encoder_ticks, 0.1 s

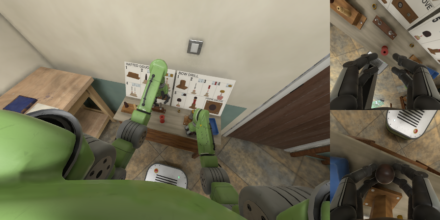R joints -14 -16 42 70 140 118 40, 439 -111 14, 0 0 -100, -40 91 0, 33, tips 19 -24 146, 18 24 146, -18 24 146, -18 -24 146. L joints -7 -12 83 45 70 -160 -155, 503 147 235, 0 1 -100, 61 -79 -1, 32, tips 18 24 147, 18 -24 147, -18 -24 147, -18 24 147. Torso joints 800. Base. Camera 100 17 813, 51 13 -85, 24 -97 0
1894,1870,2522,2845,3642,3393,2501,33,19,-24,146,18,24,146,-18,24,146,-18,-24,146,1968,1915,2992,2565,2843,230,281,32,18,24,147,18,-24,147,-18,-24,147,-18,24,147,800,0,0,2048

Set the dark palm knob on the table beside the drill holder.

1894,1852,2561,2856,3614,3442,2445,34,19,-24,147,18,26,146,-18,25,146,-18,-24,146,1968,1915,2992,2565,2844,230,281,32,18,24,147,18,-24,147,-18,-24,147,-18,24,147,800,0,0,2048
